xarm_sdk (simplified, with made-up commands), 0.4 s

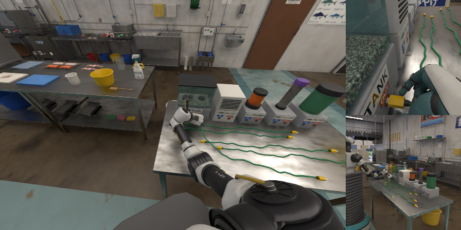R 560 -456 44, 51 -37 -78, -59 -81 1, 15, tips 14 26 124, 18 68 125, 6 43 67, -10 42 58, -22 41 52. Base. Head -24 42. Camera 85 -38 659, 65 -30 -69, -41 -91 1
arm.set_servo_cartesian([560.2, -456.3, 44.5, 179.5, -39.0, -35.7])
arm.set_gripper_position(132)
arm.move_thumb(13.7, 25.7, 124.1)
arm.move_index(17.6, 67.8, 125.3)
arm.move_middle(6.2, 43.5, 66.9)
arm.move_ring(-10.0, 42.0, 58.1)
arm.move_little(-21.9, 40.8, 52.1)
base.move(0.0, 0.0, 0.0)
head.move(-24.0, 42.0)

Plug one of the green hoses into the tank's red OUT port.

arm.set_servo_cartesian([544.0, -446.8, 41.4, 180.2, -47.5, -30.4])
arm.set_gripper_position(63)
arm.move_thumb(15.3, 32.2, 124.1)
arm.move_index(14.9, 63.6, 125.2)
arm.move_middle(6.2, 43.5, 73.9)
arm.move_ring(-10.0, 40.0, 66.1)
arm.move_little(-20.9, 38.8, 60.1)
base.move(-0.2, 0.1, 0.0)
head.move(-23.9, 42.0)
